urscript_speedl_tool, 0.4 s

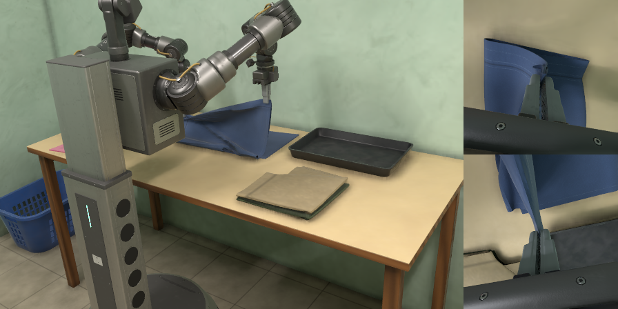R 99 576 1854, 1 100 0, 58 0 81, 2. L -252 697 2107, -1 100 0, 59 0 81, 5. Base. Camera 797, -2 39 92, 100 6 0

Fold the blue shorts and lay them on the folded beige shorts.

speedl(in_tool([0.000, 0.039, 0.028, 0.00, 0.00, 0.00]), a=5) # right
rq_move(255) # right
speedl(in_tool([0.001, 0.007, 0.009, 0.00, 0.00, 0.00]), a=5) # left
rq_move(255) # left
set_base([0.000, 0.000, 0.000])
